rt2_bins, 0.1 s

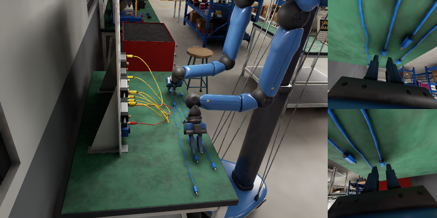R 412 -281 44, 1 -64 -77, 100 2 0, 22. L 405 318 45, -1 64 -77, -100 0 0, 22. Base. Camera 729 1107 783, -17 -83 -54, -99 15 7

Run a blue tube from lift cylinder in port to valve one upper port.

0 127 124 126 127 126 128 194 128 129 123 128 128 128 194 128 128 128
